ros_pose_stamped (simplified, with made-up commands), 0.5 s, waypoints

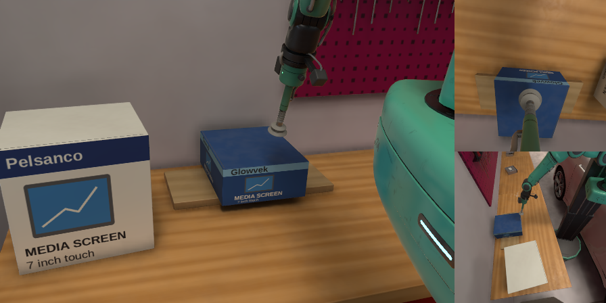R 206 -587 215, 14 -24 -96, 86 51 0, 40. Camera 249 298 541, 7 -91 -40, -100 -9 3
pose: {position: {x: 0.2063, y: -0.5867, z: 0.2145}, orientation: {x: 0.491, y: 0.860, z: -0.069, w: 0.120}}
gripper: {position: 0.0400}

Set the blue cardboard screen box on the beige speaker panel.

pose: {position: {x: 0.2038, y: -0.5717, z: 0.2278}, orientation: {x: 0.491, y: 0.861, z: -0.065, w: 0.116}}
